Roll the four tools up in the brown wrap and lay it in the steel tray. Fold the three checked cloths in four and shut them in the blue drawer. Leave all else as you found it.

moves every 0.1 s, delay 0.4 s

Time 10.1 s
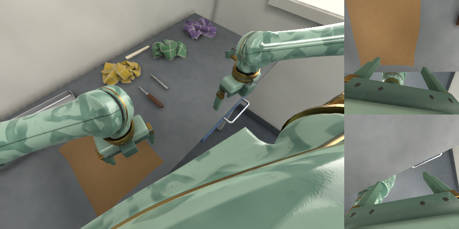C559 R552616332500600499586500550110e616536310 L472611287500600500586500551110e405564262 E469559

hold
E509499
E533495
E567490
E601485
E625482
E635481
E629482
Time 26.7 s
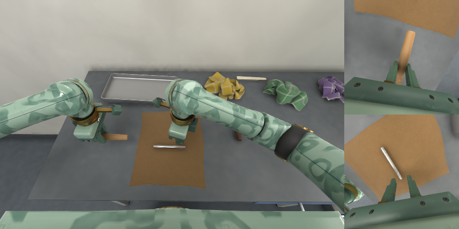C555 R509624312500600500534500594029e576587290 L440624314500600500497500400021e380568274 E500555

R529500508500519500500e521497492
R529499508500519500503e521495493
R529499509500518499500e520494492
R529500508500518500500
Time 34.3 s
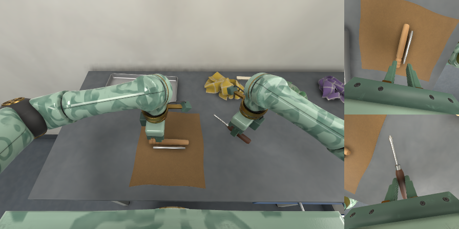C555 R557625317500600500572500570019e613580271 L488618313501600501497501400026e419573300 E500555

R492500489499483500500 L451499493499500500503
R492499489500482500500 L451498494
R493500489500482500500 L451498494
R493500489500483500500 L453498494500500501500
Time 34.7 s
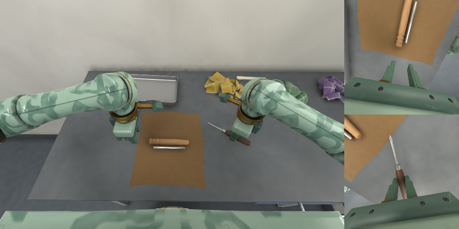C555 R554625313500600500552500586019e612581271 L468616311501600501497501400033e401570293 E500555

R493500489500483500500e496506497 L456499495500500501504e472489466
R492500490500483500500 L462499495
R493500490500484500500 L468499496
R496500493500490500500 L481499498
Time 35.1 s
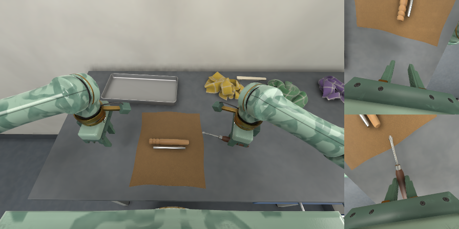C555 R551625309500600500528500596019e612582271 L447616309501600500497500400036e384566280 E500555

R499499497500496500500
hold
hold
R500500500
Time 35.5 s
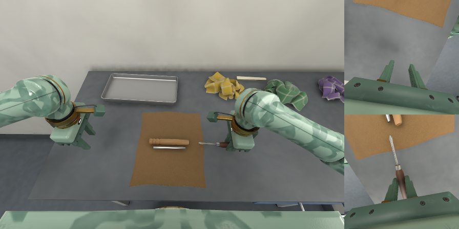C555 R548625305500600500505500600019e611584270 L432615307500600500497500400040e373561267 E500555

hold
R491500500
R476500499
R464500498
R458499498e468508523
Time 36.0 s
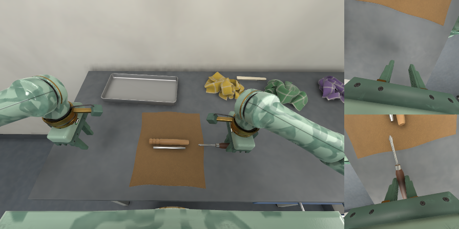C555 R548625304500600500504500600019e610584270 L432615307500600500497500400040e373560266 E500555

R456499498e464508522
R456499498e463506521
R456499497e463504520
R456500497e462503517
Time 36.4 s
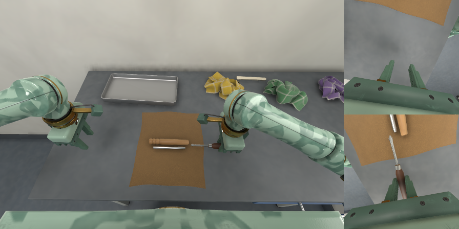C555 R540626304500600500504500600019e604586275 L432615307500600500497500400040e373560266 E500555

R458502498e462504512
R461504498e464506507
R470510498
R483518499500500501500
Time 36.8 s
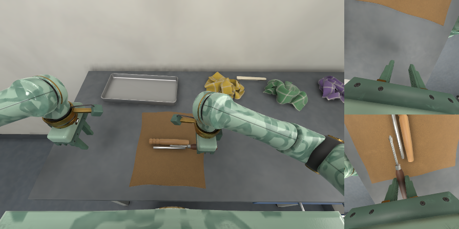C555 R521625303501600500504500600019e589588284 L432615307500600500497500400040e373560266 E500555

R494518499
R499510499
hold
hold
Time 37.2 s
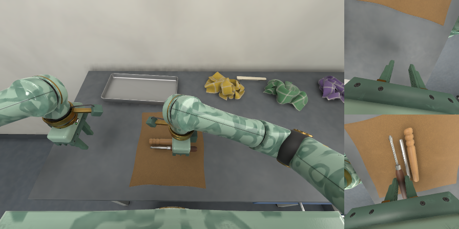C555 R506627303501600500504500600019e574590288 L432615307500600500497500400040e373560266 E500555

hold
R499504496
R498508493
R498509494
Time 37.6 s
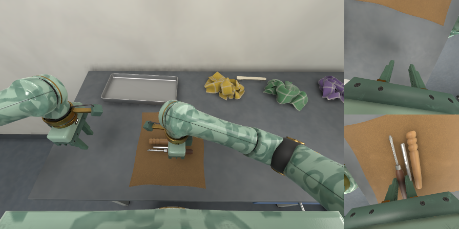C555 R504632303500600500504500600019e573594285 L432615307500600500497500400040e373560266 E500555

R499508497
R500508499
R500507500
hold
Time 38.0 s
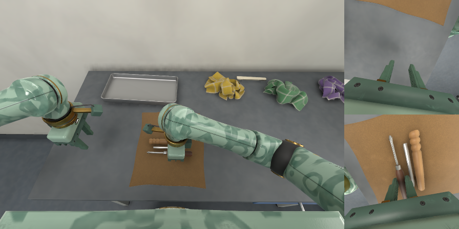C555 R503634301500600500504500600019e572595284 L432615307500600500497500400040e373560266 E500555

hold
hold
R501500499500500500510
R500500499500500500505
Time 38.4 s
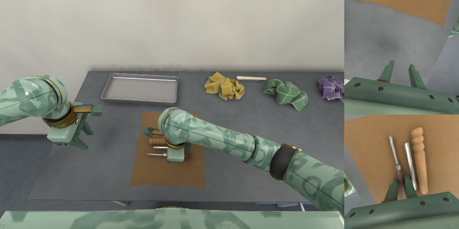C555 R503637301500600500504500600019e572597281 L432615307500600500497500400040e373560266 E500555

R500500500
R500500500
hold
hold
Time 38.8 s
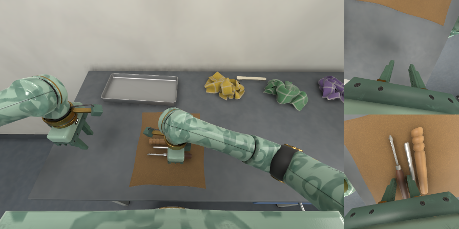C555 R503638301500600500504500600027e572597281 L432615307500600500497500400040e373560266 E500555

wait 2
R500495500e498499501
R500491500e499497503
R500492502e499497504
R500497504e499498503
R500499506e498499502
R500499507
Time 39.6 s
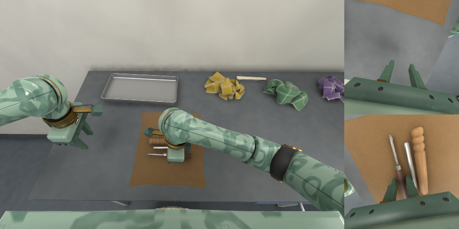C555 R503637301500600500504500600024e572597281 L432615307500600500497500400040e373560266 E500555

R500499507
R500500506
R500500506
R500499505
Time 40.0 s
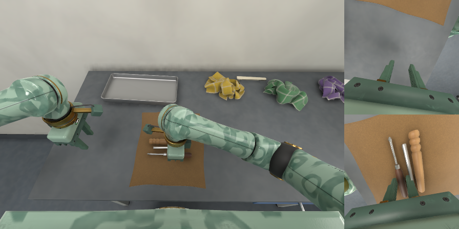C555 R503635302500600500504500600024e572596282 L432615307500600500497500400040e373560266 E500555

R500496503
R501491501
R501479501
R503468502
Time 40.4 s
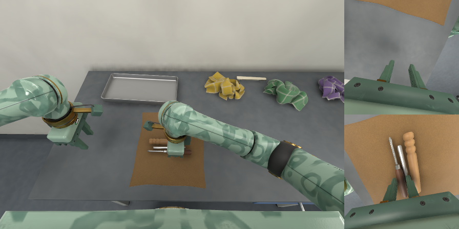C555 R503635305500600500504500600024e571595283 L432615307500600500497500400040e373560266 E500555

R511466508e511477520
R521471515500500500503
R530479521e527478511
R534486524501500500503e530480506
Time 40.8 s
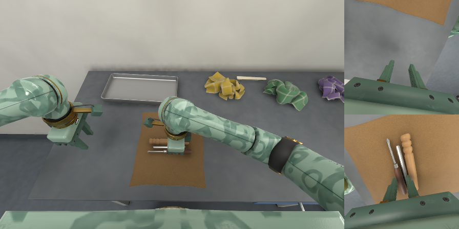C555 R503631306500600500504500600024e572593286 L432615307500600500497500400040e373560266 E500555

R535491526502500500500e528487499
R535492526503500499503e525493495
R536493526503500499500e522496493
R536493526503500500504e521497492
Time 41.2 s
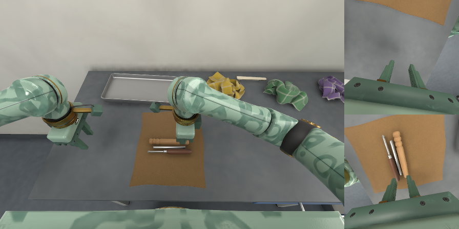C555 R511619311500600501504499600027e579583293 L432615307500600500497500400040e373560266 E500555

R536493526503500500500e519497492
R536493526503500500503e517497493
R534493525503500500500e514497494
R532493523503500499500e512497494
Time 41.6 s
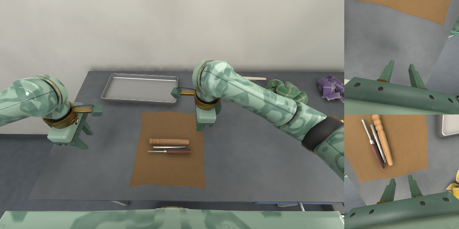C555 R526616322500600504503496600033e590580291 L432615307500600500497500400040e373560266 E500555

R527494520
R522495516502500500500
R513497509
R505499503501500500503
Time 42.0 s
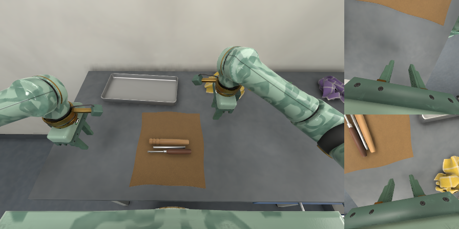C555 R540613333499600508503492600040e597578288 L432615307500600500497500400040e373560266 E500555

hold
hold
hold
hold
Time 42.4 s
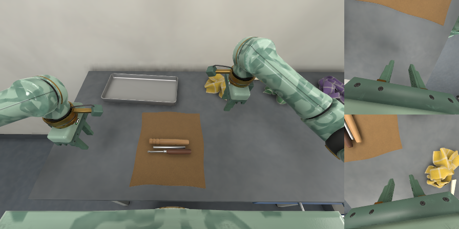C555 R549612340500599510503490599040e600577287 L432615307500600500497500400040e373560266 E500555

hold
hold
R499499500
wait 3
R501500499 B500500501
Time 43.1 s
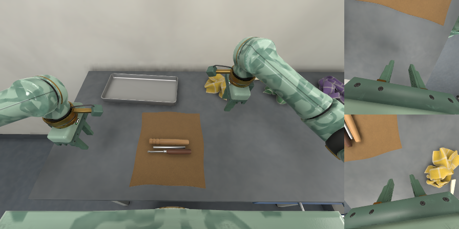C555 R549612340500599510503490599043e600578287 L432615307500600500497500400040e373560266 E500555

R501500498500501500500 B500499502
R502499497 B500499504
R504499497500501500500 B501498506
R505499496500502500500 B501498508
R506500495500502500500 B501497510
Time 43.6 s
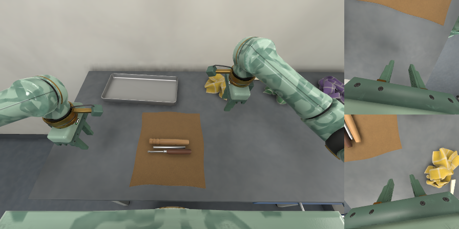C555 R549612340500599510503490599043e600578287 L432615307500600500497500400040e373560266 E500555

R507500494500502500500 B501497512
R507500493500503500500 B501496514
R508500492500503500500 B502496516
R509500492500503500500 B502495517
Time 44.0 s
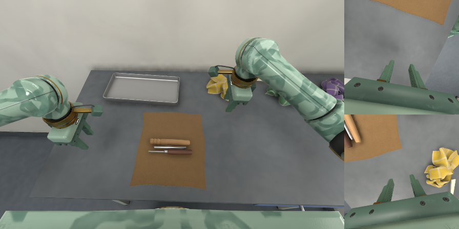C555 R551611339500599510506490599043e602577285 L432615307500600500497500400040e373560266 E500555

R510499491500504500500 B502495519
R511499490500505500500 B502494520
R511499489500504500500 B502494521
R511500489500504500500 B502494522
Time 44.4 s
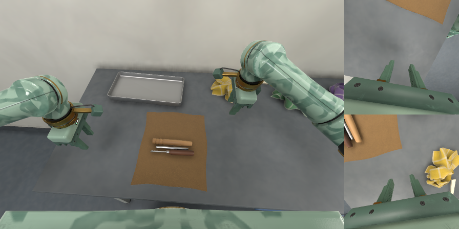C555 R554612336500599511509489599043e605577283 L432615307500600500497500400040e373560267 E500555

R511500488500505500500 B503494523
R511500487500505500500e511499489 B503493524
R512500487499505500500e511499489 B503493525
R512500486499505500500 B502493525
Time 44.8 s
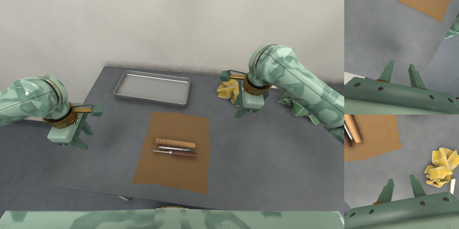C555 R558611332501599511515489598043e610576279 L432615307500600500497500400040e373560267 E500555

R511499486500505500500 B502493525
R511500485500505500500 B503493526
R511500486500505500500 B503493526
R510500487499505500500 B503493525
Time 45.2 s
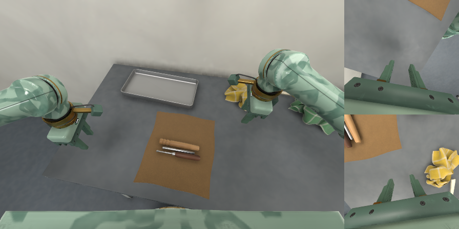C555 R563611327502599510523489597043e615575274 L432615307500600500497500400040e372560267 E500555

R510499486500505500500 B502493524
R510499486500504500500 B502494523
R509500486500504500500 B502494523
R508500487499504499500 B503494522
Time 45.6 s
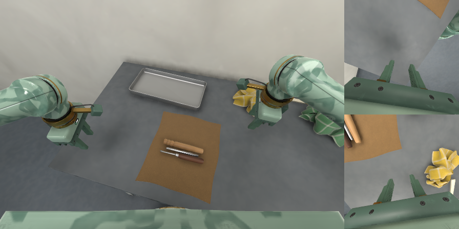C555 R568611321502599510530489595043e620572268 L432615307500600500497500400040e373560267 E500555

R507500487499504500500 B503494521
R507500488500504500500 B502495519
R507499489500504500500 B501495518
R505499489500503500500 B501495516
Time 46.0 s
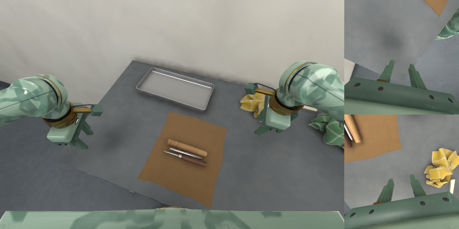C555 R572611315503599510536489593043e624570263 L432615307500600500497500400040e373560267 E500555

R505500491500503500500 B502496514
R504500493 B502497513
R504500494500502500500 B501497511
R503499494500502500500 B501497509
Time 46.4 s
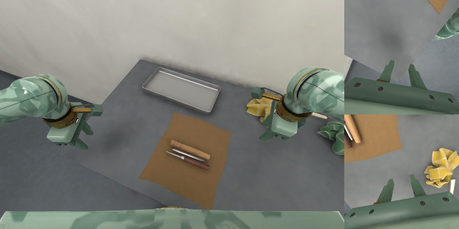C555 R574611310504599510541489591043e628567259 L432615307500600500497500400040e373560267 E500555

R502499494 B501498507
R501500497 B500499505
R500500499e499503498
R500500499
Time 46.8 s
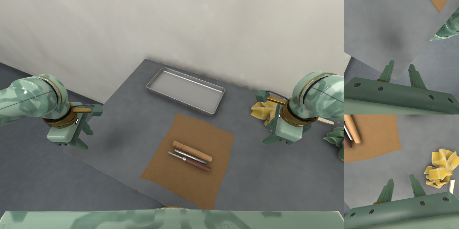C555 R576611307504599510544489589043e630565256 L432615307500600500497500400040e373560266 E500555

R500500499500501500500
hold
hold
hold
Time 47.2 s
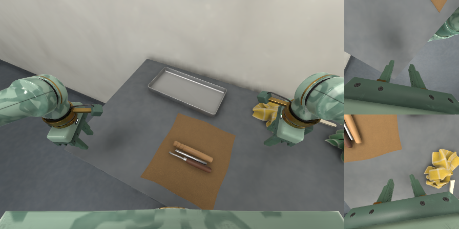C555 R576611306504599510545489589043e630564256 L432615307500600500497500400040e373560266 E500555

R515499506
R531499512500500500497
R541500515501500500500
R543499516
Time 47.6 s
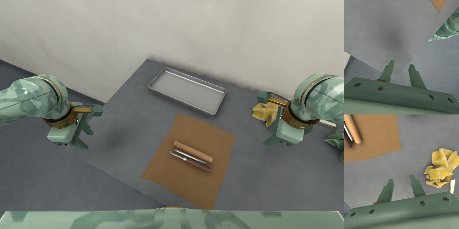C555 R576611306504599510545489589043e630565256 L432615307500600500497500400040e373560266 E500555

R543499517
R542499517
R543499517501500499500
R543498516
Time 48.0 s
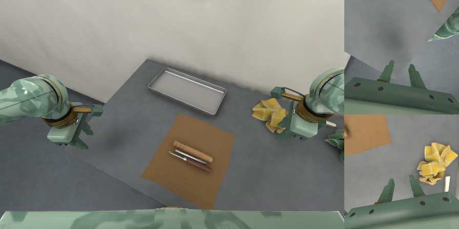C555 R589612311504599510545489588040e633560251 L432615307500600500497500400040e372560266 E500555

R543499516501501499500
R542499516501501499497e499503500
R542499517
R543500517
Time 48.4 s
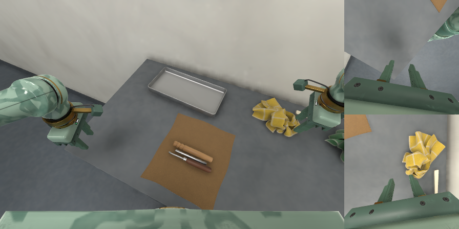C555 R607611318505599510545489588040e636555247 L432615307500600500497500400040e373560266 E500555

R543501517
R542503517501500499500
R540508518502501499500
R536514519
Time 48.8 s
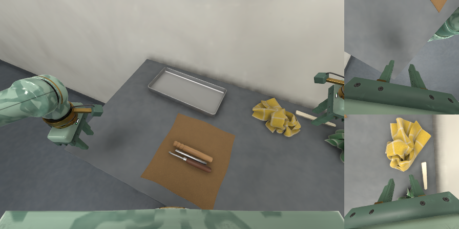C555 R625612325505599511546488588040e635555247 L432615307500600500497500400040e373560266 E500555

R528523518
R520529516
R513530514
R508525511
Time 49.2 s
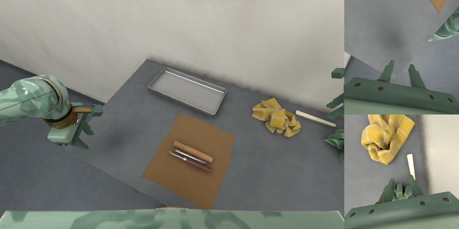C555 R642614332505599512546487588037e633560253 L432615307500600500497500400040e373560266 E500555

R504514507
R501505503
hold
hold
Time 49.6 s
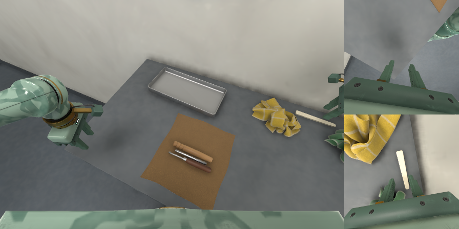C555 R650626339505599512546487588037e627567262 L432615307500600500497500400040e373560266 E500555

R501507500500500500496
R502516501499501500494
R503520502498501501500
R503518502
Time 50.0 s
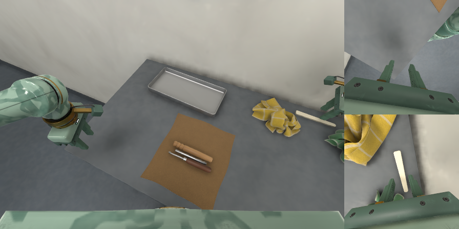C555 R651628340506599512546486588037e625568264 L432615307500600500497500400040e373560266 E500555

R502513501
R501508500
R501505500
R500505500
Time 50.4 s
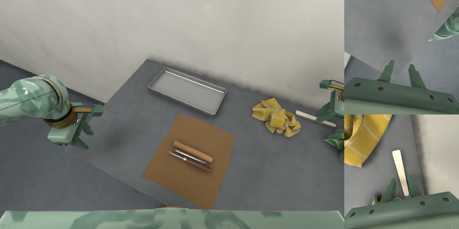C555 R652634340505599510547489587031e623570267 L432615307500600500497500400040e373560266 E500555

R500505500
R500504500
hold
R500500500
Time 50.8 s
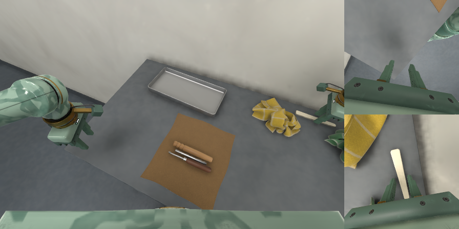C555 R652638341505599510547489587031e621571270 L432615307500600500497500400040e373560266 E500555

hold
hold
hold
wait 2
R501499499
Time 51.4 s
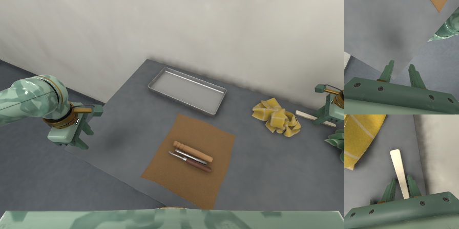C555 R652639341505599511547488587031e620572270 L432615307500600500497500400040e373560266 E500555

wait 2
R500500500
R500500500500500500494
hold
R500499500500500500494
hold
R500500500500500500494
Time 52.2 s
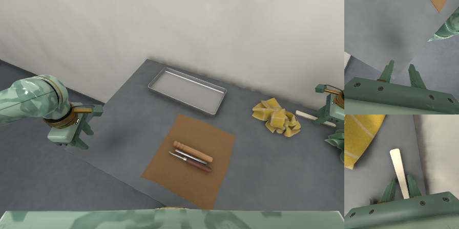C555 R653639341505599511547488587031e620571270 L432615307500600500497500400040e373560266 E500555

hold
hold
hold
R500500500500500500494
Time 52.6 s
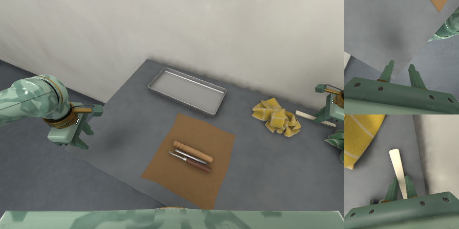C555 R653639341505599510547489587019e620571271 L432615307500600500497500400040e373560266 E500555

R499497499
R498482497
R496465493
R489458488
R481460483
R473468478
R467476475
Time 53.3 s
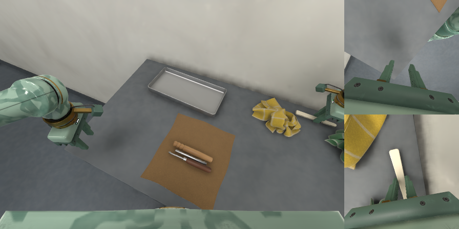C555 R652637341505599510547488587018e621571269 L432616307500600500497500400040e373560266 E500555

R461483474
R458488474
R456493476
R454496478
